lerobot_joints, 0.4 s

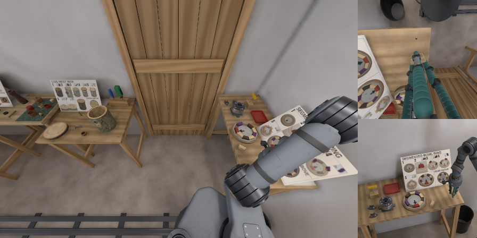R joints -29 54 31 138 -12 9 87, 438 -42 80, 3 -4 -100, -97 26 -4, 32. Torso joints 853. Base. Camera 2 211 821, 52 35 -78, 57 -82 0
{"j1.pos": -29.2, "j2.pos": 53.9, "j3.pos": 31.4, "j4.pos": 138.2, "j5.pos": -11.7, "j6.pos": 9.4, "j7.pos": 87.1, "grip.pos": 25, "t1.pos": 853.2, "forward.pos": 0.0, "left.pos": 0.0, "turn_left.pos": 0.0}

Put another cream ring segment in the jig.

{"j1.pos": -28.7, "j2.pos": 36.8, "j3.pos": 36.8, "j4.pos": 120.2, "j5.pos": -9.0, "j6.pos": 24.2, "j7.pos": 79.6, "grip.pos": 18, "t1.pos": 853.1, "forward.pos": -0.1, "left.pos": 0.0, "turn_left.pos": 0.0}
